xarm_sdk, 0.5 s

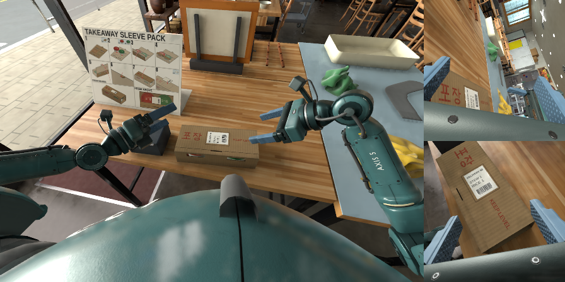R 445 -92 150, 27 70 -66, 94 -35 1, 89. L 445 179 167, 77 -64 -5, -31 -44 84, 110. Base. Head 7 52. Camera 104 8 507, 61 7 -79, 11 -99 0
right.set_servo_cartesian([445.1, -92.2, 150.2, 179.0, -48.4, 70.3])
right.set_gripper_position(691)
left.set_servo_cartesian([444.7, 178.7, 167.3, 93.3, -32.7, 48.6])
left.set_gripper_position(849)
base.move(0.0, 0.0, 0.0)
head.move(6.5, 52.0)

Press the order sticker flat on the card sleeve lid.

right.set_servo_cartesian([441.1, -119.2, 158.3, 180.7, -51.9, 60.2])
right.set_gripper_position(849)
left.set_servo_cartesian([444.7, 178.7, 167.1, 93.3, -32.6, 48.6])
base.move(0.0, 0.1, 0.0)
